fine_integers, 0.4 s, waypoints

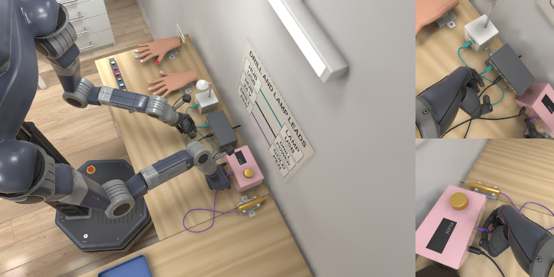R 607 -75 827, 35 39 -85, 30 -91 -29, 0, tips 16 35 106, 18 56 109, 7 45 62, -10 43 55, -22 42 50. L 495 90 866, 55 -58 -60, -14 -78 62, 12, tips 17 -28 107, 17 -66 107, 6 -43 75, -10 -40 66, -22 -39 60. Base. Camera 426 -469 2069, 9 41 -91, 100 -7 6
60743,-7539,82717,-27019,-3337,-5823,17,1611,3506,10623,1847,5562,10882,675,4482,6241,-1040,4295,5547,-2203,4173,5036,49464,8969,86586,23337,820,7767,1225,1735,-2767,10684,1750,-6643,10726,636,-4340,7453,-1011,-4014,6635,-2169,-3935,5988,0,0,0

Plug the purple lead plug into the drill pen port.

61922,-7113,82851,-26985,-3365,-5885,2,2108,5395,9529,2287,3812,9642,676,4461,6305,-1016,4256,5556,-2151,4150,5063,49557,8994,86524,23344,826,7750,1192,1740,-2824,10628,1747,-6649,10730,653,-4352,7435,-1021,-4013,6569,-2078,-3869,5954,18,6,2
